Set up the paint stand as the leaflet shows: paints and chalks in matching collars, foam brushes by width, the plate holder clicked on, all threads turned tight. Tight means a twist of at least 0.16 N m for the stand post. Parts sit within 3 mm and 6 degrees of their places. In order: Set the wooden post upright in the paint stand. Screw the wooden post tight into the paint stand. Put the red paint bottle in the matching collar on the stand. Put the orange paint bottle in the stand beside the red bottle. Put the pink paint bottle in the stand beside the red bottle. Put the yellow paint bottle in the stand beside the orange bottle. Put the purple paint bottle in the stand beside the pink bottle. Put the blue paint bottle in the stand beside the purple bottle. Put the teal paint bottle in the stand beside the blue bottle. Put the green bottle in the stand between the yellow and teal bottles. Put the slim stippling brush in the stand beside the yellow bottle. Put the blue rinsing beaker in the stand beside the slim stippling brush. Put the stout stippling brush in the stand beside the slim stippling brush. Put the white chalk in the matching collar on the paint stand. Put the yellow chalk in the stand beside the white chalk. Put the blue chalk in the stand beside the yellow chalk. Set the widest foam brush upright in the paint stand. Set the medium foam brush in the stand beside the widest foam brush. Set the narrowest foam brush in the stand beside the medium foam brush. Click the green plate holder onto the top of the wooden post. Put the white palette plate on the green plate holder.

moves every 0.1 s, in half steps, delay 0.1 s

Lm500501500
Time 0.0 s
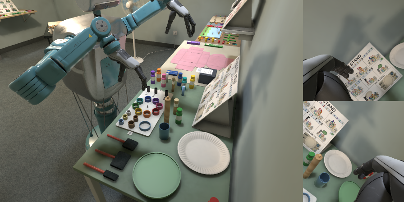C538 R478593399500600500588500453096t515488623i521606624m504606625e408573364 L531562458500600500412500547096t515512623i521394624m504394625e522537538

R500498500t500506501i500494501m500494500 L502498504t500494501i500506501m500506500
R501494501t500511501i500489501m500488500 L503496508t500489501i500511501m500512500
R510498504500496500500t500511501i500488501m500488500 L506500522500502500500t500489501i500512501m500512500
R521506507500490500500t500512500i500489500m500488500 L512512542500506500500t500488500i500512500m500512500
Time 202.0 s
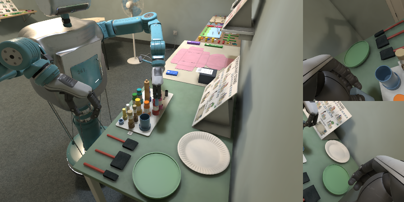C538 R446591352500600500600500491036t515521624i522572625m504572625e355568345 L499624420501600500494500600010t515467624i522443626m504442625e497559513

L399480481500490500500
L396478487500490500500
L395486491500488503500
L398502494500488503500
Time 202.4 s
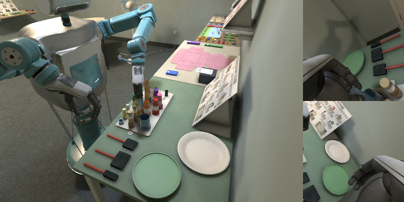C538 R446591352500600500600500491036t515521624i522572625m504572625e355567345 L477620416501600500486500599010t515467624i522443626m504442625e493550506

L404522494501490501500e479488450
L426554496500490500500
L453580497500488500500
L479582499499490501500
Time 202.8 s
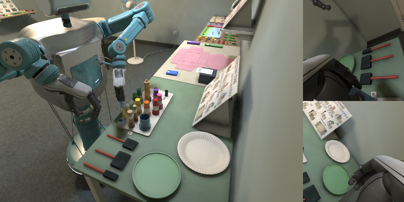C538 R446591352500600500600500491036t515521624i522572625m504572625e355568345 L460625415501600500480500598010t515467624i522443626m504442625e490550498

L493572502499492501500
L499552501
L500534500
L501516499
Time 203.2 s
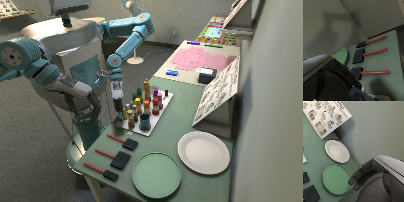C538 R446591352500600500600500491036t515521624i522572625m504572625e355568345 L457641415500600500474500596010t515467624i522443626m504442625e491563492

hold
L500500500
hold
hold
L499504501499500501500e499500499
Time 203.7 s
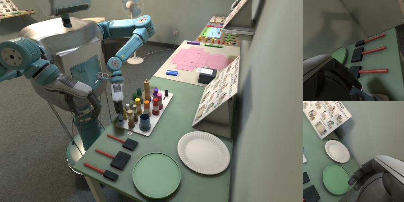C538 R446591352500600500600500491036t515521624i522572625m504572625e355568345 L457643415500600500474500597010t515467624i522443626m504442625e491564492

L497512503i498510496
L497526503499500501500
L500538503
L503534500
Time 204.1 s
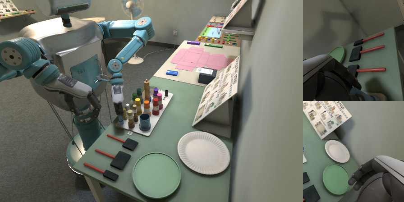C538 R446591352500600500600500491036t515521624i522572625m504572625e355568345 L456647415499600499474501596010t515467624i521443625m504442625e492566492

L500522500
L500510500
L500504500
hold
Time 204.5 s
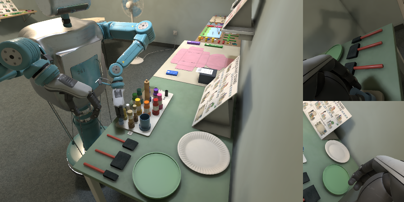C538 R446591352500600500600500491036t515521624i522572625m504572625e355568345 L457651415499600499474501596010t515467624i520443625m504442625e492571492

hold
L500498500t501490497i500507498m501503499
L500496500t500497499i500502499m500501499
L500492500t500501500i500499500m500499500
L500484500t500501500
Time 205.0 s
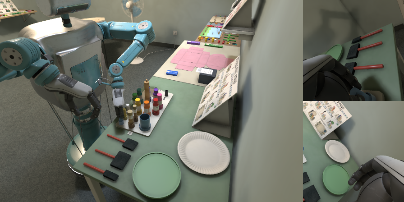C538 R446591352500600500600500491036t515521624i522572625m504572625e355568345 L457650415499600499474501596012t515469624i521442626m504442625e492570492

L500470500t500502500i500498500m500498500e497472503
L500460500t500502500i500498500m500497500e497462506
L500472500t500505500i500493500m500493500
Lt500507500i500490500m500491500
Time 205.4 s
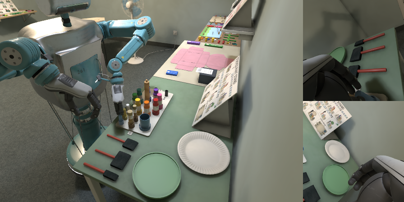C538 R446591352500600500600500491036t515521624i522572625m504572625e355567345 L457644415499600499474501596016t515471624i521440626m504439625e492565492

Lt500504500i500492500
L500500500
hold
hold
L500500500
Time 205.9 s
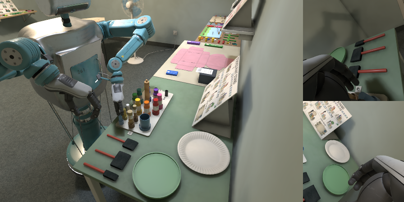C538 R446591352500600500600500491036t515521624i522572625m504572625e355568345 L457644415499600499474501596030t515476624i521431626m504431625e491564492

hold
Lt500504501i500495501m500504498
Lt500515502i498483502m501517486
Lt500527501i496472500m502523470
Lt501530498i495471497m502519460
Lt501522496m501507469
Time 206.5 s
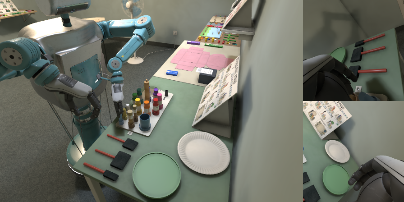C538 R446591352500600500600500491036t515521624i522572625m504572625e355568345 L457644415499600499474501596052t515496626i518407627m505452602e491564492

Lm500500482
Lm500501492
Lm500501496
hold
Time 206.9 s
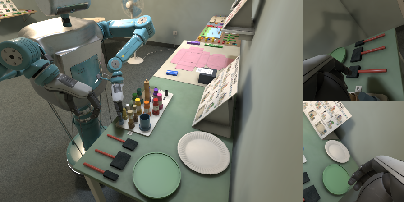C538 R446591352500600500600500491036t515521624i522572625m504572625e355568345 L457644415499600499474501596072t515512623i515395624m506456576e491564492

hold
hold
L500494500499500501500t500492502i500506502
L500488500499504501500t500491502i500507502
L503482500497510506500t500488503i500510503m501500498
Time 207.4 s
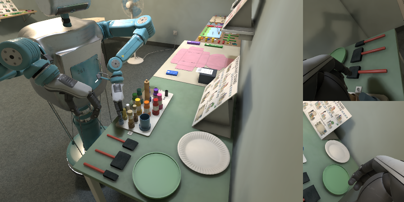C538 R446591352500600500600500491036t515521624i522572625m504572625e355568345 L457642415498600498475501597064t515507624i515400625m506456575e492564493

L501478499499514510500t500498500i500502500m501500500
L501470499499520516500t500495501i500502501m500500499
L500462494499526518500t500492501i500506501m500500497e506474528
L495464487499528521500t500501500i500499500m499500500e505488518
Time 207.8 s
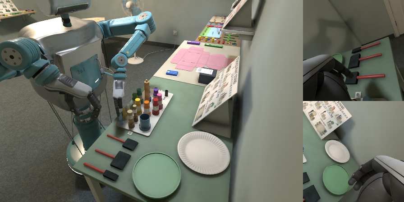C538 R446591352500600500600500491036t515521624i522572625m504572625e355568345 L456637415490599498486500599056t516501625i516404626m506456574e493560497

L491468475499528521500t500498500i500502500m500501500e500500500
L489472468500528520500t500495500i500506500m500500497e500518489
L485474466500528520500t500490501i500510501m500500497e503540486
L484476468502530521500t500507499i500494499m500500502e501556479
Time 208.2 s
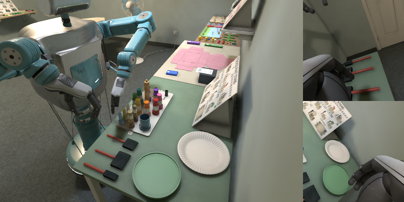C538 R446591352500600500600500491036t515521624i522572625m504572625e355568345 L454630409473596503509500600045t516494626i516412627m506456570e493563497

L485480469503530520500i500490498m500500504e497566472
L490500473503530520500e491572466
L494522480506528520500
L496530490505524518500
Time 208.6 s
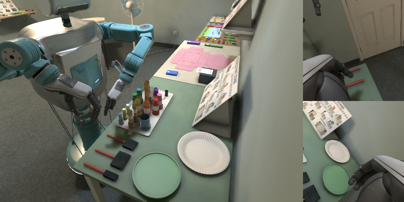C538 R446591352500600500600500491036t515521624i522572625m504572625e355568345 L451629404461591513531500595059t515504625i515402625m506456574e491577490

L498530496503520514500
L501524499503514508500
L500518500502508504500
hold
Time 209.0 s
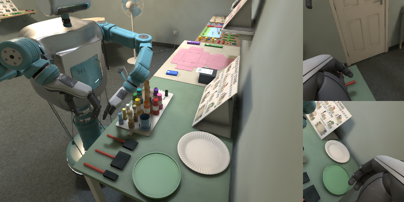C538 R446591352500600500600500491036t515521624i522572625m504572625e355568345 L450634403456587519541500591060t515504625i515402625m506456574e488585486

L500504500
hold
hold
B501499500
B505494500
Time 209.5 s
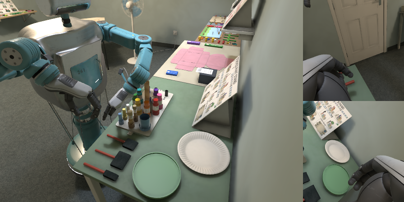C538 R446591352500600500600500491036t515521624i522572625m504572625e355568345 L450634403456587520541501591060t515504625i515402625m506456574e488586485

B514484500
B524473500
B532465500
B537460500
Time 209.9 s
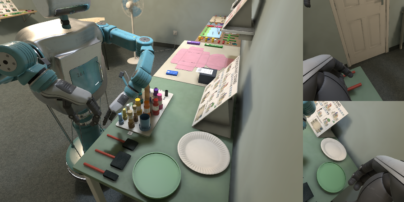C538 R450591338500600500600500491036t515521624i522572625m504572625e358568331 L454635389456587519541501591060t515504625i515402625m506456574e492586472

B538458500
B536460500
B531465500
B524474500
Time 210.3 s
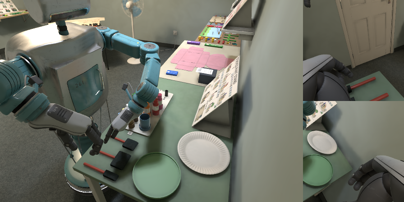C538 R456591314500600500600500491036t515521624i522572625m504572625e364568308 L460635366456587520541500591060t515504625i515402625m506456574e497586449

B514485500
B505495500
hold
hold
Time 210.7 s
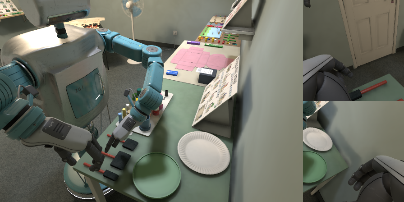C538 R457591310500600500600500491036t515521624i522572625m504572625e366568303 L461634361456587520541500591060t515504625i515402625m506456574e499586443

hold
hold
hold
L500518500
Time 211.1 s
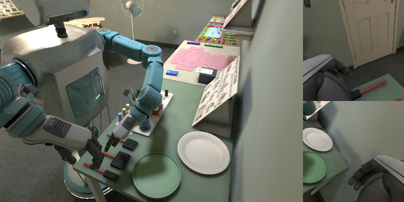C538 R457591310500600500600500491036t515521624i522572625m504572625e366568303 L461635361456587520541500591060t515504625i515402625m506456574e499586444

L499538499
L499554499
L499560499
L497552500500502500500
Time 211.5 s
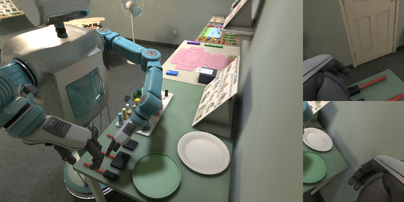C538 R457591310500600500600500491036t515521624i522572625m504572625e366568303 L461645361455587520541500591060t515504625i515402625m506456574e497592443

L499534499
L500516500
hold
hold
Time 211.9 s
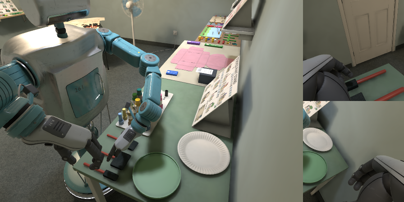C538 R457591310500600500600500491036t515521624i522572625m504572625e366568303 L461650361455587520542500591060t515504625i515402625m506456574e496595442

hold
hold
L503524500501500499500t500498500i500503500
L503548500t500496500i500506500
L500564500
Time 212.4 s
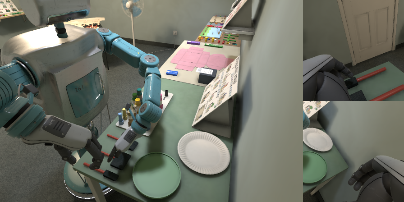C538 R457591310500600500600500491036t515521624i522572625m504572625e366568303 L461655361456587521542500591056t516502625i516405625m506456574e494598441

L500564500t499496500i499505500
L500550500t499496500i499505500
L500532500i500505500
L500516500t500501500i500501500
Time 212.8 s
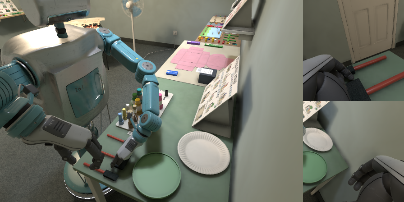C538 R457591310500600500600500491036t515521624i522572625m504572625e366568303 L461665361456587521542500591050t515499625i515411625m506456574e490605440

Lt500495500i500506500m500500499
Lt501488500i501512500m500500497
Lt500482500i501516500
Li501516500m500500497
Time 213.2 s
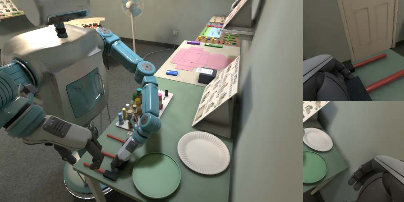C538 R457591310500600500600500491036t515521624i522572625m504572625e366568303 L461666361456587521542500591049t515498624i515412625m506456571e490605440

Lt500482500i501518500m500500497
L500496500t501482500m500500497
L500488500i501518499m500500497
L500480500
L500462500497500494500m500500497
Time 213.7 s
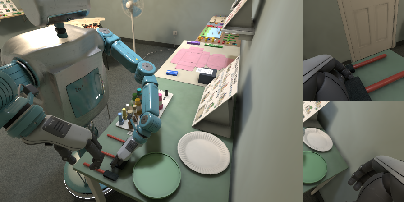C538 R457591310500600500600500491036t515521624i522572625m504572625e366568303 L461665361456587521542500591048t515498624i515412625m506456568e491604440

L497444500494500489500
L499420501491500483500m500500497
L497402503491500480500
L503392506491500478500e533408521
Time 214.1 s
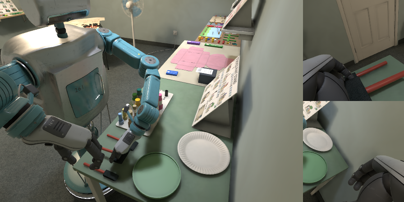C538 R457591310500600500600500491036t515521624i522572625m504572625e366568303 L461653361463591517542500591049t515498624i515412625m506456565e496597444

L512394511491500478500m500499499e527404521
L523400519491500478500
L536408529491500478500
L553424540490500479500
